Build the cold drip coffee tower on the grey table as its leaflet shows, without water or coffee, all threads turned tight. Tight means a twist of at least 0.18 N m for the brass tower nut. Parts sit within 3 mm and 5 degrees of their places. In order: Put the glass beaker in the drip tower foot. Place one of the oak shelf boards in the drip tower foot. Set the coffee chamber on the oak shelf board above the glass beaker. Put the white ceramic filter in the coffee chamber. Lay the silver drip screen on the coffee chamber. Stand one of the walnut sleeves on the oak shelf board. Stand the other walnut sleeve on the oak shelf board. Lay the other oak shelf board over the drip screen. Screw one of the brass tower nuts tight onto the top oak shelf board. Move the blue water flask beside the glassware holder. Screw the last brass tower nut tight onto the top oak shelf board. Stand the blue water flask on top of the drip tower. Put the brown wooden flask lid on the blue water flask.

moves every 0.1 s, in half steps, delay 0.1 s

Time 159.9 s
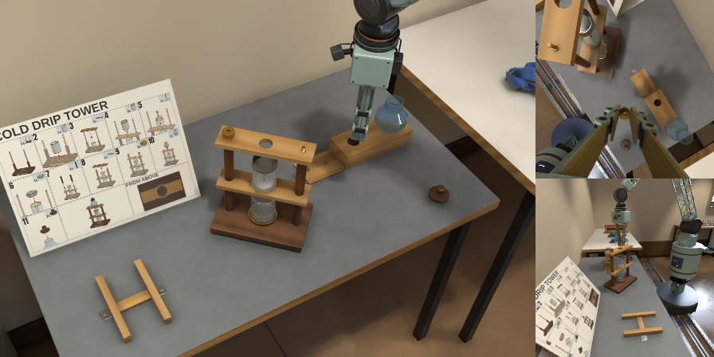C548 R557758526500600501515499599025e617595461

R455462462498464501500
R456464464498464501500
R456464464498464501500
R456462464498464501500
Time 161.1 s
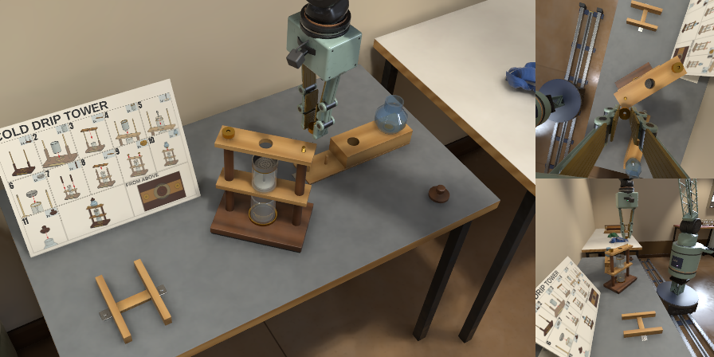C548 R528734503501600501438500578025e612591444

R481524486498486501500
R490526492499492503500
R498518497
R502510499
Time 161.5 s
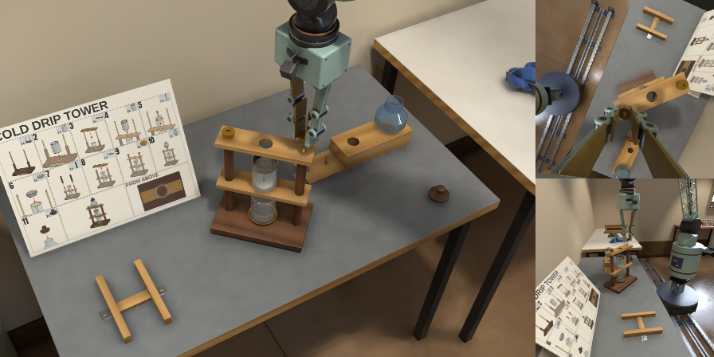C548 R524737499501600500429500570025e609592444

R500504500
hold
hold
hold
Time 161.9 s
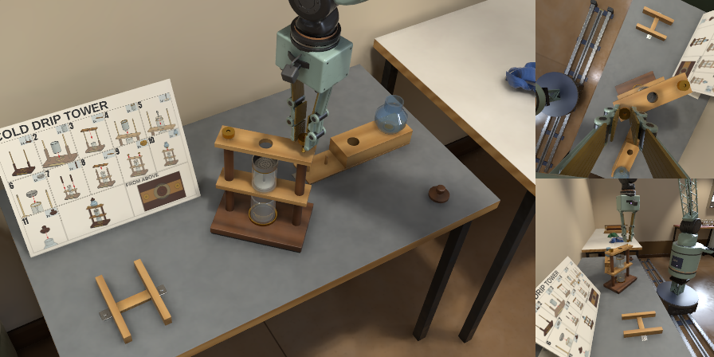C548 R524738499500600500429500571025e609592444

R500504500
R500506500
R500508500
R500508500
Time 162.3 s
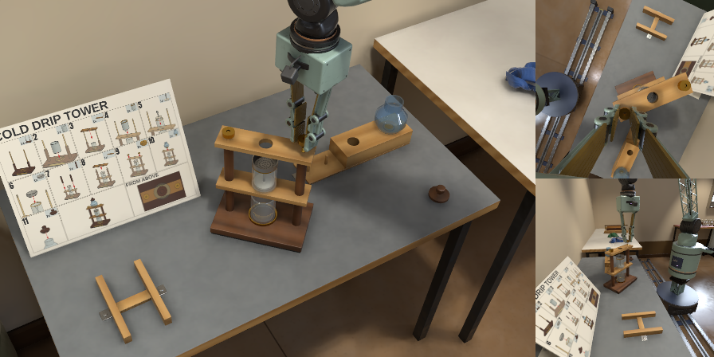C548 R524739499500600500429500571025e608592444

R500510500
R500510500
R500510500
R500508500
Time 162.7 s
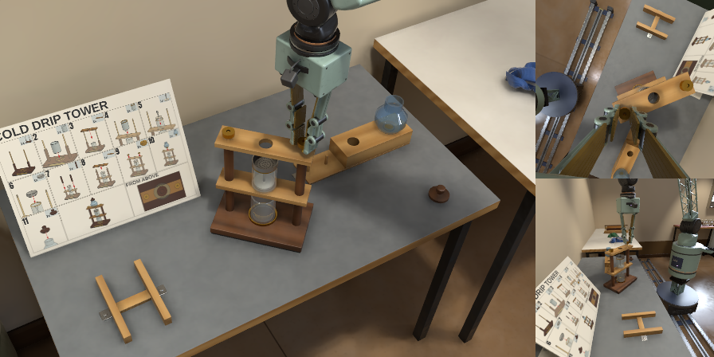C548 R524741499500600500429500571025e608593445

R500508500
R500508500
hold
hold
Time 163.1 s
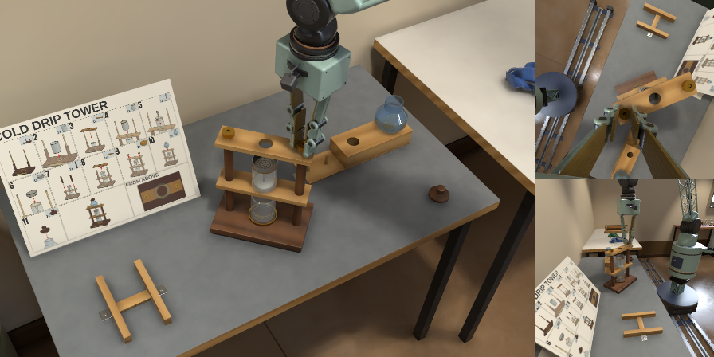C548 R524743499500600500429500570025e607593445

hold
hold
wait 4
R499500503500504500506
R499500503500512500500
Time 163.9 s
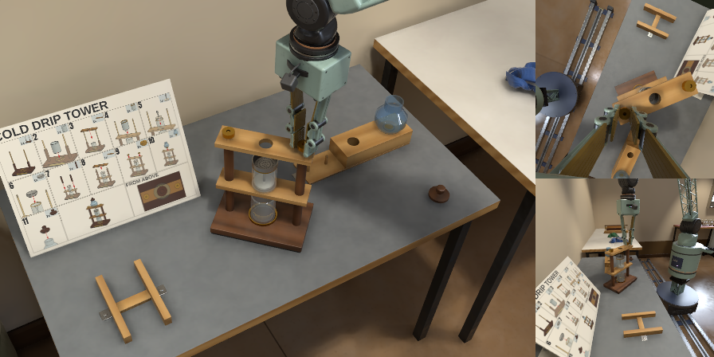C548 R524743499500600500429500571025e607593445

R501500502500540500500
R500500500500568500500
R500500500500580500500
R500500500500582500500
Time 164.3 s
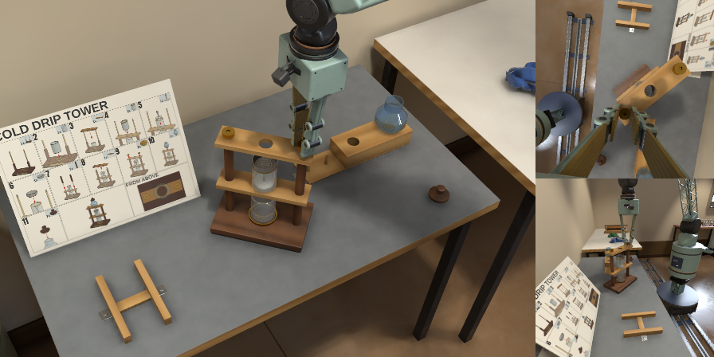C548 R524743499500600500459500591025e607593445

R501500502500580500500
R501500502500580500500
R500500500500582500500
R500500500500582500500
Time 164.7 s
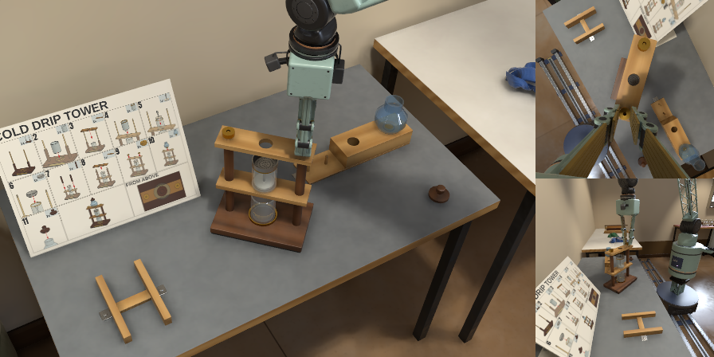C548 R524743499500600500519500598025e607593445

R500500500500580500500
R500500500500582500500
R500500500500582500500
R500500500500580500500
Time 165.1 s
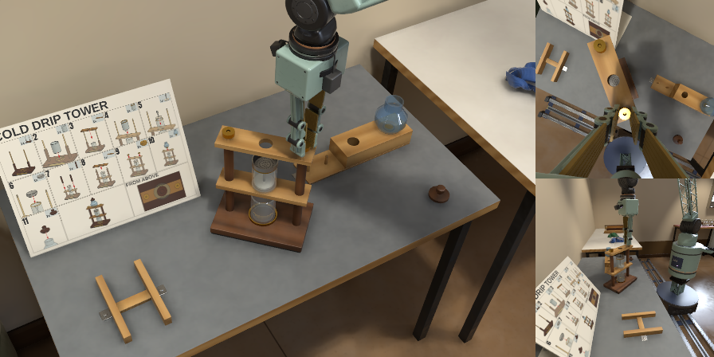C548 R524743499500600500573500569025e607594445

R500500500500580500500
R500500500500582500500
R500500500500582500500
R499500498500582500500
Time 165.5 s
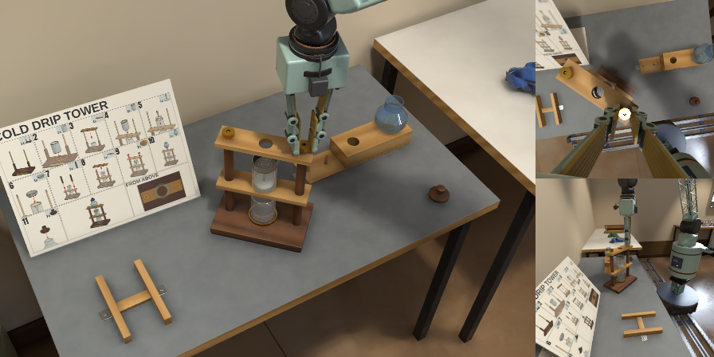C548 R524743499500600500599500514025e607594445

R499500498500580500500
R499500498501580502500
R499500498500582500500
R497500499500582500500
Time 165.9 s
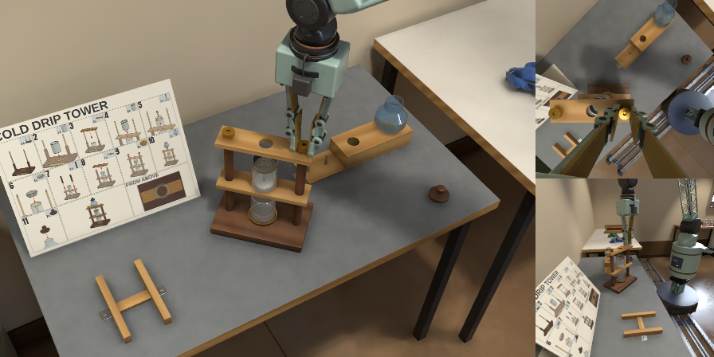C548 R525743499500600500589500455025e607593445

R497500499498582501500
R497500499501582502500
R497500499501580502500
R497500499501580502500
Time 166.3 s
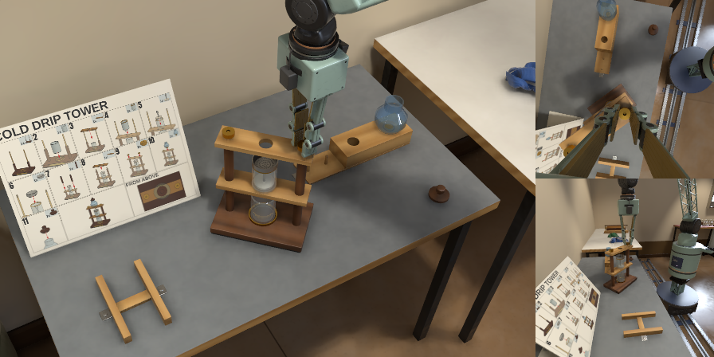C548 R525743499501600500546500411025e606594445

R497500499499582503500
R497500499499582503500
R498500501501582502500
R498500501500564500500
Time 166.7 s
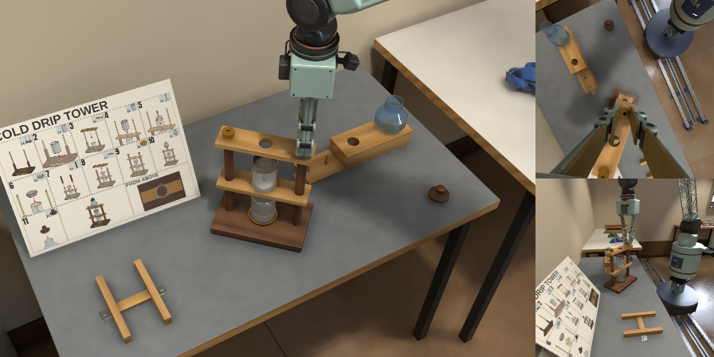C548 R525743499500600500487500401025e607594445

R498500501500530500500
hold
hold
R498500501501496502510
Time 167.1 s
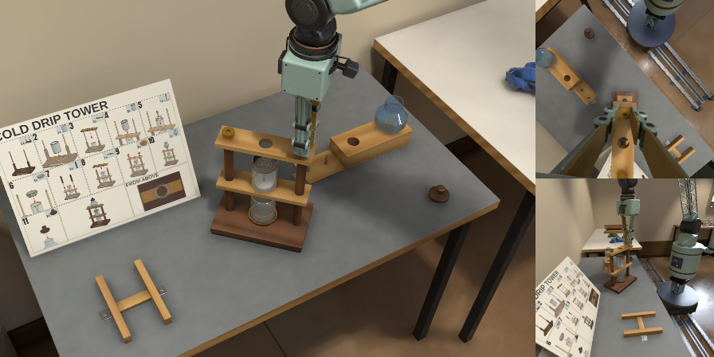C548 R525743499501600500466500406025e606594445

R498500501501488502500
R498500501500460500500
R500500500500432500500
R500500500500418500500
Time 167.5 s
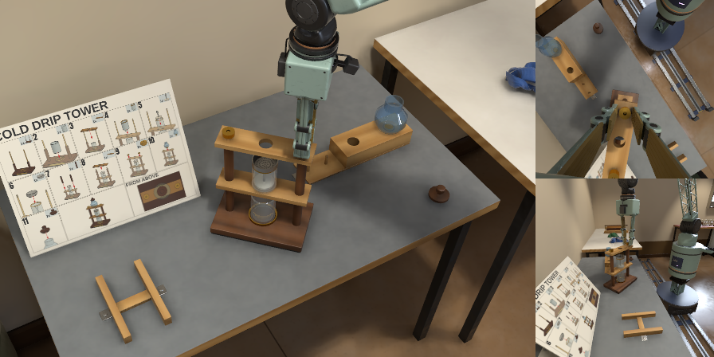C548 R524743499500600500486500401035e607594445

R500500500500416500500
R498500501500418500500
R500500500500418500500
R500500500500418500500
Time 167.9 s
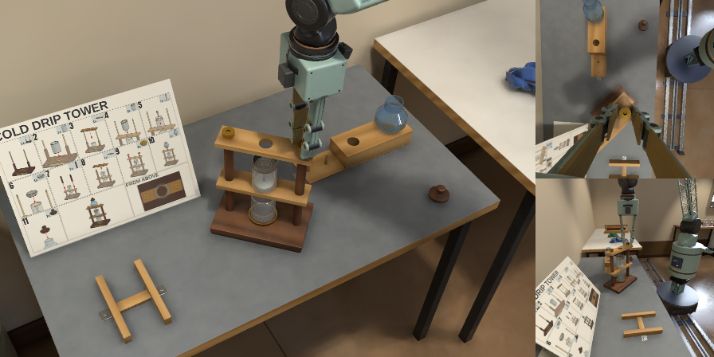C548 R524743499500600500546500411035e607594445

R500500500500418500500
R500500500500418500500
R500500500500418500500
R500500500500418500500
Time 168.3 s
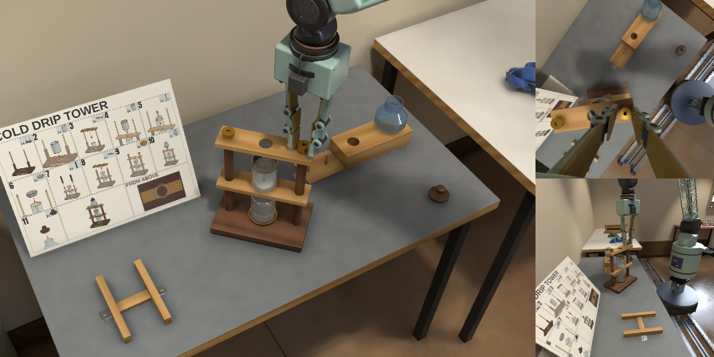C548 R524743499500600500589500455035e607593445

R500500500500418500500
R500500500500418500500
R500500500500418500500
R500500500502418499500
